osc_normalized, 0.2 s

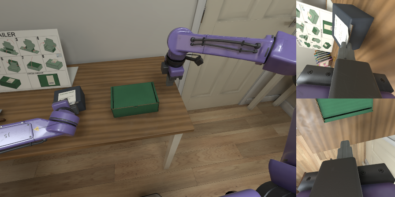R 553 -202 147, 14 0 -99, 99 -4 14, 0. L 559 255 93, 80 31 -51, -52 -7 -85, 1. Base. Camera 126 -16 572, 64 -13 -76, -21 -98 0

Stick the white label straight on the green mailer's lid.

[0.000, 0.000, 0.000, 0.000, 0.000, 0.000, 1.00, 0.000, 0.000, 0.000, 0.000, 0.000, 0.000, 1.00, 0.000, 0.000, 0.000]
